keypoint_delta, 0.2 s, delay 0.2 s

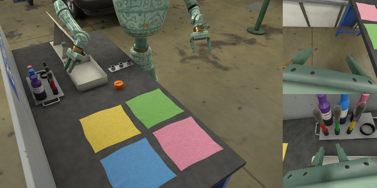R -450 752 1116, -46 78 -43, -68 0 73, 38. L 417 726 1321, 17 77 -62, -96 0 -26, 110. Base. Camera 885, 0 65 76, 100 0 0

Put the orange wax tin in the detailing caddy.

R557480494588518481492519516 L500500500
